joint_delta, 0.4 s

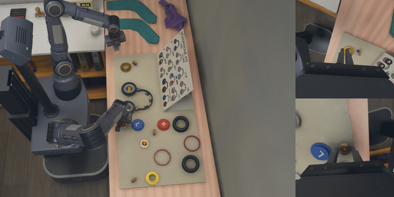R joints 9 37 34 120 -53 51 -17, 371 -106 30, 0 0 -100, -99 16 0, 43. L joints 22 5 10 112 -24 60 -73, 361 329 143, 0 0 -100, 96 29 0, 4. Torso joints 459. Base. Camera 441 -787 1706, 4 44 -90, 100 -8 1

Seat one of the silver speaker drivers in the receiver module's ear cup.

R485471533471556552476495 L500500500500500500500503 B500500500
